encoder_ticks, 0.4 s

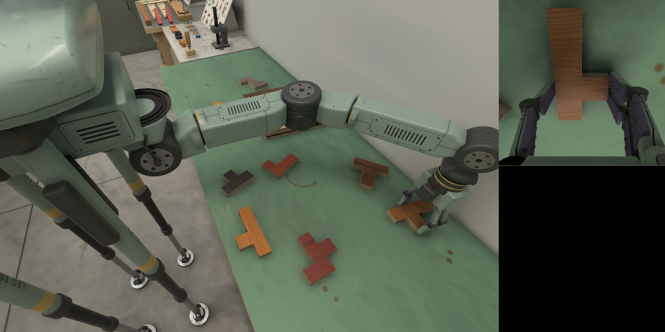R joints 2 95 92 56 85 91 -52, 806 -330 26, 0 0 -100, -10 -100 0, 71. Torso joints 560. Base. Camera 279 -453 598, 25 61 -75, 92 -40 -2
2066,3129,3091,2684,3013,3089,1457,71,560,0,0,2048

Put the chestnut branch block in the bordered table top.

2029,3157,3074,2728,3003,3105,1477,61,560,0,0,2048
